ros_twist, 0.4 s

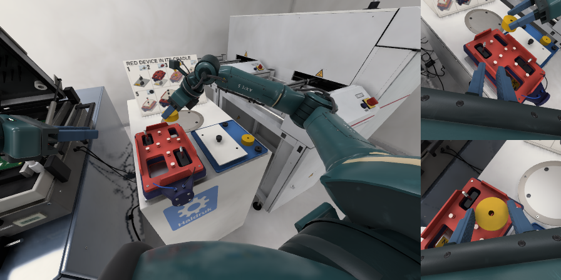R 577 -113 177, 49 50 -71, 71 -70 0, 55. L 468 102 227, 53 -65 -55, -77 -64 1, 20. Base. Head -27 40. Camera 105 -38 426, 68 -34 -65, -45 -89 0

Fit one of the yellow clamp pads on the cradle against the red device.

right_twist: {linear: {x: 0.019, y: 0.205, z: -0.004}, angular: {x: 0.00, y: -0.01, z: 0.34}}
right_gripper: {position: 0.045}
left_twist: {linear: {x: 0.000, y: 0.000, z: 0.000}, angular: {x: 0.00, y: 0.00, z: 0.00}}
left_gripper: {position: 0.020}
cmd_vel: {linear: {x: 0.000, y: 0.000}, angular: {z: 0.000}}
head: {pan: 0.00, tilt: 0.00}
